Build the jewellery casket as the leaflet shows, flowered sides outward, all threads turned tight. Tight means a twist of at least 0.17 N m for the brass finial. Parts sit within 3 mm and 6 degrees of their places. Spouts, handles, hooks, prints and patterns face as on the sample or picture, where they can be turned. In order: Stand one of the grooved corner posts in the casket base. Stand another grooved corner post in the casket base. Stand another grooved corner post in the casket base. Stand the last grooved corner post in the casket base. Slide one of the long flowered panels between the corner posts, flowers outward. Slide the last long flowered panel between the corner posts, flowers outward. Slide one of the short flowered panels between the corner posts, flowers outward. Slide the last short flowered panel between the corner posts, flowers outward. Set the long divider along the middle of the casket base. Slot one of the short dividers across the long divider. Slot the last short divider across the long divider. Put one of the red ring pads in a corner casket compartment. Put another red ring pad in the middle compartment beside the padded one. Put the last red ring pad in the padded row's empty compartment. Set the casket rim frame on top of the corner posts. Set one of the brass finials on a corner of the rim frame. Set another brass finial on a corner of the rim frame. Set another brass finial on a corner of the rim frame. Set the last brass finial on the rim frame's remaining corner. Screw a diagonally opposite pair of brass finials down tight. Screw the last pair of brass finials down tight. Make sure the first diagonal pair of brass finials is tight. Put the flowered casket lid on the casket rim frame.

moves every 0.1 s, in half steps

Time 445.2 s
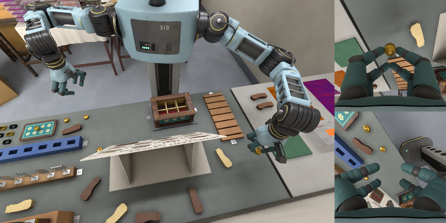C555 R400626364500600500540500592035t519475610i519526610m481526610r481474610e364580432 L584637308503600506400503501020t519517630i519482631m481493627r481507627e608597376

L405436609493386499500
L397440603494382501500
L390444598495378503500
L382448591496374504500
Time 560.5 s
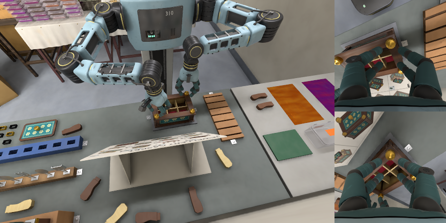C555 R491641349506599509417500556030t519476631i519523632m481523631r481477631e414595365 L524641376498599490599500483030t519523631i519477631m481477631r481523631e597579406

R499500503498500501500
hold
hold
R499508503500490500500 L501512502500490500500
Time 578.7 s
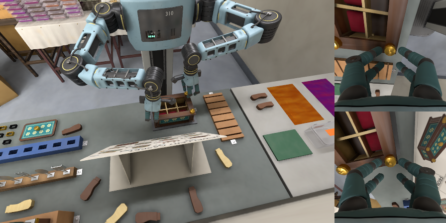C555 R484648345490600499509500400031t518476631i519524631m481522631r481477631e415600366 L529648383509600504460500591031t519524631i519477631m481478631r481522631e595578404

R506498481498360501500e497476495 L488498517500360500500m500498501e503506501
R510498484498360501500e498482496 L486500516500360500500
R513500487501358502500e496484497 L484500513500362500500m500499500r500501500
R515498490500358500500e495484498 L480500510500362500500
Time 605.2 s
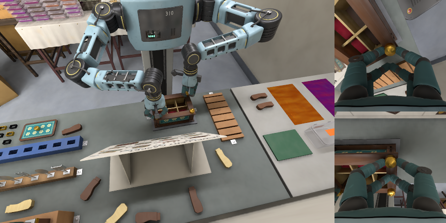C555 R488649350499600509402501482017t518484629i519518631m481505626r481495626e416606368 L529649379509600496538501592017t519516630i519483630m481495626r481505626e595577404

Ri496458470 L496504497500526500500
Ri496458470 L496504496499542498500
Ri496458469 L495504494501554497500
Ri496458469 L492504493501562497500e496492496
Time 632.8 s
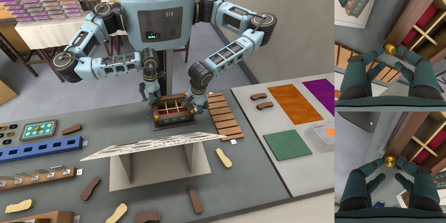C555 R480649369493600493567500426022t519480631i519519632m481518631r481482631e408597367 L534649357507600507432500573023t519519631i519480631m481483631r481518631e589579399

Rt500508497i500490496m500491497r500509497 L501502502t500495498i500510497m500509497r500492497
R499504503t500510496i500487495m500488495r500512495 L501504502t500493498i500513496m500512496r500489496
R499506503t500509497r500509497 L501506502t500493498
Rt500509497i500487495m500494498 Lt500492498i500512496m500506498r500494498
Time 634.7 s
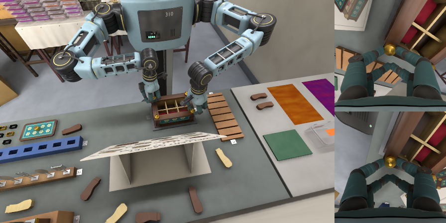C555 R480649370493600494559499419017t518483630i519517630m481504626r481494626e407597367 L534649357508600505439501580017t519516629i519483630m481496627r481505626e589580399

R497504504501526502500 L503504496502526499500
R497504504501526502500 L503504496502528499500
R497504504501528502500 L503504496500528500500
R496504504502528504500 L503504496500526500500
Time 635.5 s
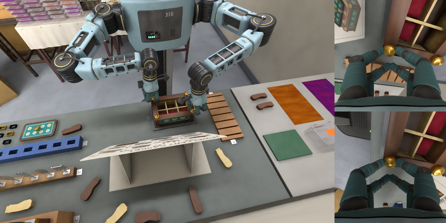C555 R479649371492600495540499409017t517483630i519517630m481504626r481494626e408598368 L534649356508600504458500591017t520515629i519482630m481496627r481505626e589580399

R498504501501504502500
hold
hold
R498498501502500504500t501516494i499477490m500485492r500515492 L503498501499498498500t499487495i501524489m500515491r500485491
R498494501502498504500t500499500i500501500m500499500r500501500 L503492501499496498500t501500500i500501500m500501500r500499500
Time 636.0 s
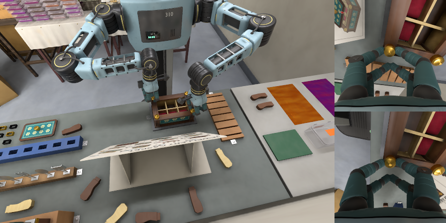C555 R479649371492600495540499408018t517483630i519517630m481504626r481494626e408598368 L534649356508600504459500591017t520515629i519482631m481496627r481506626e589580399

R500494500t500498500i500502500m500502500r500498500 L501492502499496498500t500502500i500498500m500498500r500502500
R501494502501498502500t500496500i500504500m500504500r500496500 Lt500503500i500496500m500496500r500504500
R501496502500500500500t500497500i500503500m500504500r500496500 Lt499502500
Ri500503500m500503500r500497500 L501498502i500497500
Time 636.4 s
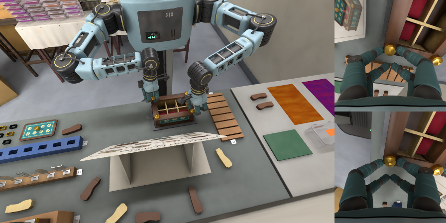C555 R479648370491599496542500409026t517479631i519521630m481508627r481490627e408598367 L534649356509600504457500590025t520520629i519479631m481492627r481509627e589579399

Ri500501500m500509502r500492502 Li500499500m500494501r500506501
R499500503t501499500i500501500m500511503r500490503 Lt500501501m500489503r500509503
Rt501499500m500511503r500490503 Lt500502501i500499500m500489503r500510503
R499496503t501499500m500508502r500493502 L499494503m500492502
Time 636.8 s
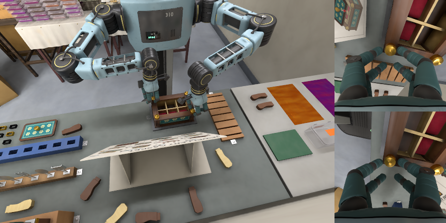C555 R479648371491599496541500409028t518478631i519523630m481518630r481481630e408598367 L534649356509600504457500590028t519521630i519477631m481483629r481517629e589579399

R499478503501500497500 L499476503499500503500m500494501r500505501
R498458501502500495500i500501501m500503501r500497501 L501456502498500505500t499502501m500496501r500504501
R498448501505500488500 L502448504495500512500
R498450501507500483500 L502452504492500515500m500498501
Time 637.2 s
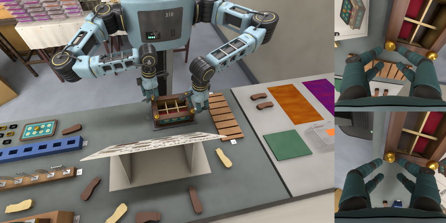C555 R479643370494600497541500409030t519477631i519523631m481523631r481477631e407596368 L534643356506600503457500590030t519523631i519477631m481478631r481522630e591577401

R499466503t500499500 L502468504493500513500
Rm500501500
L499494503499500503500
R500500500502500499500 L500498500
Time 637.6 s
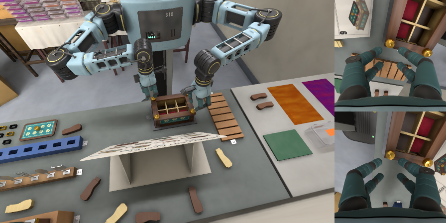C555 R479639371500600499541500409031t519476631i519524631m481523631r481477631e404595369 L534639356500600500457501590031t518523631i519477631m481477631r481523631e594576403

hold
hold
hold
R475498495500492500500t500499500i500501500m500501500r500499500 L518496518
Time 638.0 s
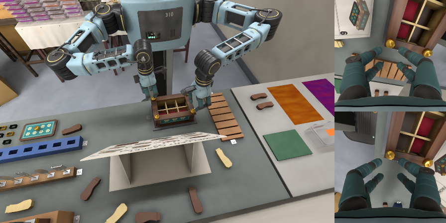C555 R479639371500600500541500409031t519476631i519524631m481524631r481477631e403595369 L534639356500600500457500590031t518523631i519477631m481477631r481523631e594576403

R446498487500484500500 L539490537
R408498477500474500500 L565484559
R380500471498466501500r500499500 L585478576e570494586
R361502465498460501500 L598476587e577494609
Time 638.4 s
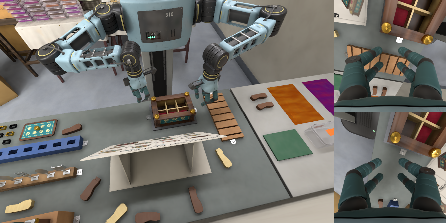C555 R466639367501600500553500415033t519475631i519524631m481524631r481476631e391593377 L544637363500600499457501590031t518523631i519477631m481477631r481523631e603576413

R353506462498458501500 L605474593e570496621
R351512461499456503500 L607474596
R348514460499456503500 L609474595
R348516460499456503500 L609474595
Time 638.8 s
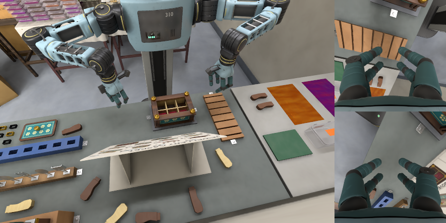C555 R441641360501600500573499431033t519475631i519525631m481524631r481476631e373588396 L562632379500600498457501590031t518523631i519477631m481477631r481523631e614577436

R347516458499458503500 L608474594
R345516459499456503500 L602476592
R345518459499456503500 L594478585
R345518459499456503500 L577482569
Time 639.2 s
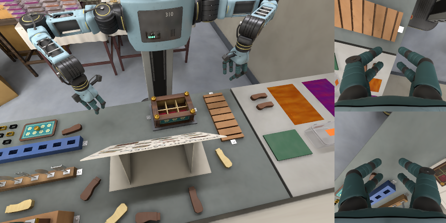C555 R415643353501600500588499452033t519475631i519525631m481524631r481476631e367582412 L579628394499600498457501590031t518523631i519477631m481477631r481523631e617582461

R347518458499456503500 L556486550
R347518458499456503500 L535492529
R347518458499456503500 L516496514
R345518459499458503500
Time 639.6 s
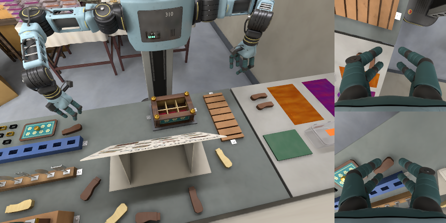C555 R389647345501600500597499476033t519475631i519525631m481524631r481476631e366580417 L587627401500600499457501590031t518523631i519477631m481477631r481523631e615585471

R345520459499458503500
R348522460499458503500
R351526461499456503500
R360528463499460503500
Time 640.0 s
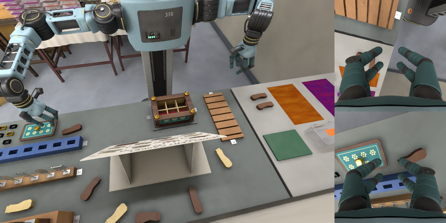C555 R363650338501600501600499501033t519475631i519525631m481524631r481476631e366582413 L587626401500600500457500590031t518523631i519477631m481477631r481523631e615584471

R376530466497464504500
R408532477497474504500
R439534486499482503500
R470524493
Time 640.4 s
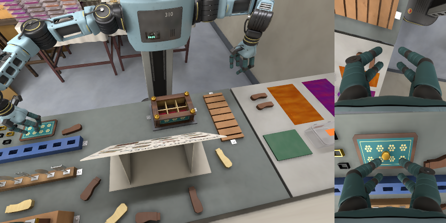C555 R346656333501600500598499519033t519475631i519525631m481524631r481476631e369587405 L587626401500600500457500590031t518523631i519477631m481477631r481523631e615584471

R489512496499496503500
hold
hold
hold
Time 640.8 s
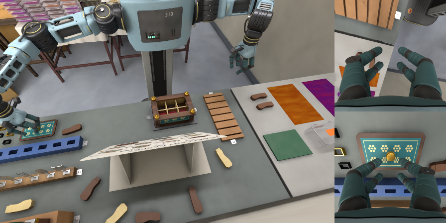C555 R344657332500600500598500521033t519475631i519525631m481524631r481476631e370588403 L587626401500600500457500590031t518523631i519477631m481477631r481523631e615584471

R501500502
R501502502
R502514504
R503526505500502500500
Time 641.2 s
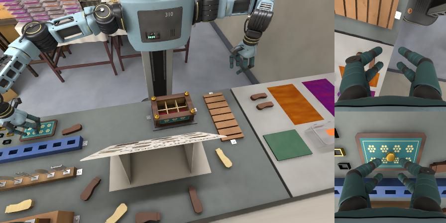C555 R344659333500600500598500520033t519475631i519525631m481524631r481476631e370588403 L587626401500600500457500590031t518523631i519477631m481477631r481523631e615584471

R503534505
R500532504t500505500i500494500m500494500r500505500
R501522502t500510500m500490500
R501512502i500494500m500495500r500505500
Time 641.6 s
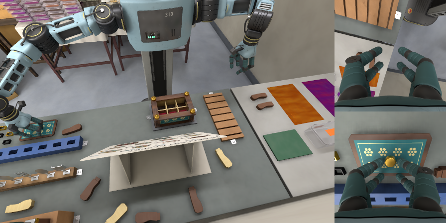C555 R344664333500600500598500520022t519482631i519520631m481518631r481479631e370589402 L587626401500600500457500590031t518523631i519477631m481477631r481523631e615584471

Rt500504500i500494500m500495500r500505500
Rt500499500m500497500r500505500
R501500502t500503499i500495498m500496499r500504499
Rt500510496i500486494m500487495r500512495
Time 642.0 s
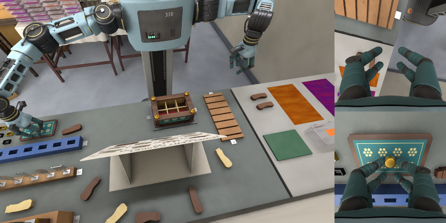C555 R344665333500600500598500520018t519483631i519517631m481514631r481484631e370590402 L587626401500600500457500590031t518523631i519477631m481477631r481523631e615584471

Rt500517493i500478489m500479490r500520490
Rt500517493i500475488m500479489r500520490
Rt500517493m500486492
Rm500488493
R501494502i500475488
R501486502
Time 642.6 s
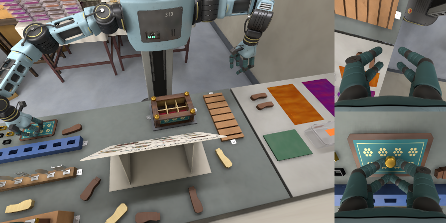C555 R344665333500600500598500520015t519485630i519516631m481505626r481493627e370590402 L587626401500600500457500590031t518523631i519477631m481477631r481523631e615584471

R501466502
R502452504
R502458504
R502474504
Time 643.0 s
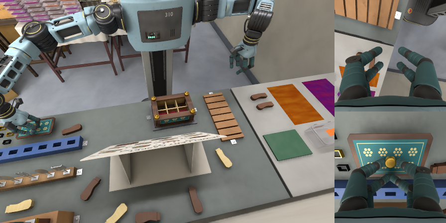C555 R344659333500600500598500520015t518485630i519516631m481505626r481493627e370588404 L587626401500600500457500590031t518523631i519477631m481477631r481523631e615584471

R501488502
hold
hold
hold
hold
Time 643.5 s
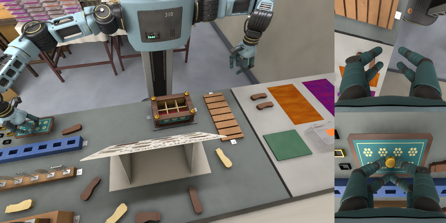C555 R344658333500600500598500520015t518485630i519516631m481505626r481493627e369588404 L587626401500600500457500590031t518523631i519477631m481477631r481523631e615584471

hold
hold
R504496503
hold
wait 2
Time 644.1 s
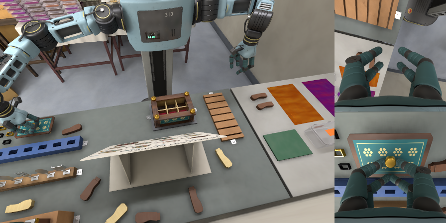C555 R345658333500600500598500520015t518485630i519516631m481505626r481493627e369587404 L587626401500600500457500590031t518523631i519477631m481477631r481523631e615584471

R525482505
R555466511
R589446516
R615436520
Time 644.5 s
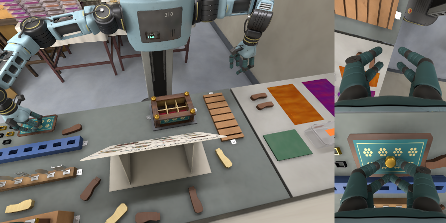C555 R352653334500600500598500520015t518485630i519516631m481505626r481493627e368585408 L586626401500600500457500590031t518523631i519477631m481477631r481523631e615584471

R635434524
R645440526
R652452526
R657462526
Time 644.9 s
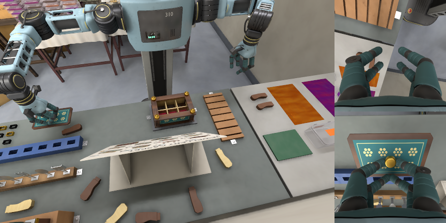C555 R375643338499600500598501520015t518485630i519516631m481505626r481493627e366581414 L587626401500600500457500590031t518523631i519477631m481477631r481523631e615584471

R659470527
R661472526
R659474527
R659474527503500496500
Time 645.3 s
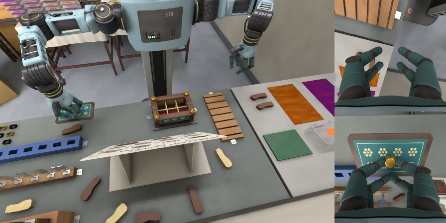C555 R402639342499600500598501520015t518485630i519516631m481505626r481493627e367582410 L587626401500600500457500590031t518523631i519477631m481477631r481523631e615584471

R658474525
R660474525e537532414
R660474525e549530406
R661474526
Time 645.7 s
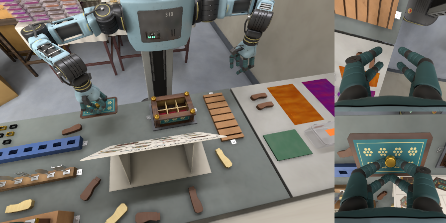C555 R429635346500600501598500519014t518486630i519516631m481505626r481493627e373588397 L587626401500600500457500590031t518523631i519477631m481477631r481523631e615584471

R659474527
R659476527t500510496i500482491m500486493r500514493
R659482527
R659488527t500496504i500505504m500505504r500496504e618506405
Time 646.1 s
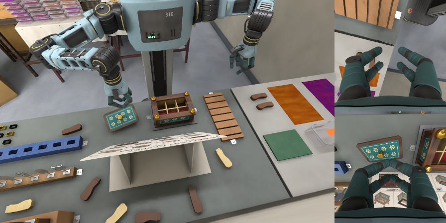C555 R456631350500600501598500519000t518494627i519505627m481504627r481494627e388593379 L587626401500600500457500590031t518523631i519477631m481477631r481523631e615584471

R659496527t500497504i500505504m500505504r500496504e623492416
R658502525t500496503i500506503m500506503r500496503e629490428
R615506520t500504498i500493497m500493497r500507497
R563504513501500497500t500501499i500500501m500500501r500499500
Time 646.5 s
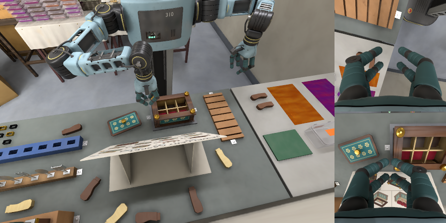C555 R482631354499600501598501520001t518491630i519508630m481508630r481491630e409592366 L587627401500600500457500590031t518523631i519477631m481477631r481523631e615584471

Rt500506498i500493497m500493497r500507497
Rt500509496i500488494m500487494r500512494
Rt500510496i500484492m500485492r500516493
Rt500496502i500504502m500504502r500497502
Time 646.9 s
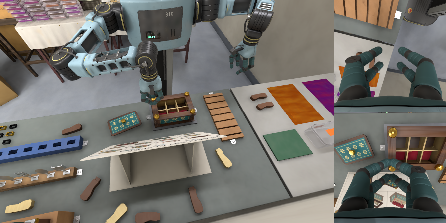C555 R485631355500600501598500519000t518494629i519505629m481505629r481494629e411592365 L587626401500600500457500590031t518523631i519477631m481477631r481523631e615584471

Rt500494502i500507502m500507502r500494502
Rt500482502i500518502m500519502r500483502
Rt500484500i500517501m500517501r500483501
Ri500512500r500488500
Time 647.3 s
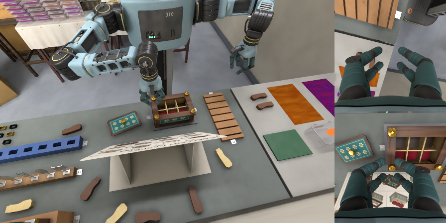C555 R485631355500600501598499519023t518479631i519519631m481519631r481481631e411592365 L587627401500600500457500590031t518523631i519477631m481477631r481523631e615584471

hold
Rt500499500r500498500
hold
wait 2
R486508498500498500500
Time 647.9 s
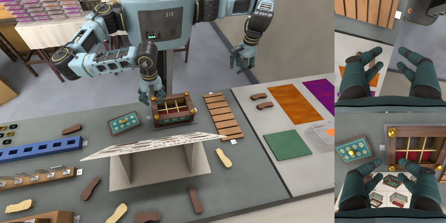C555 R485631355500600501598499520032t518475631i519524631m481525631r481476631e411592365 L587627401500600500457500590031t518523631i519477631m481477631r481523631e615584471

R464520491500492500500
R435540481498486501500
R409556474498482501500
R388568469498478501500
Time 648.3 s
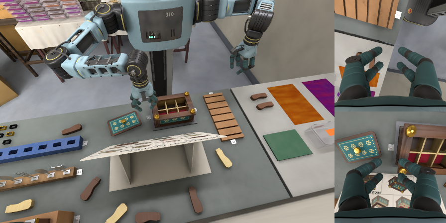C555 R474638351500600501596500527032t518475631i519524631m481525631r481476631e402594369 L587627401500600500457500590031t518523631i519477631m481477631r481523631e615584471

R380574466498476501500
R381574468498476501500
R388572469498478501500
R411564475498482501500
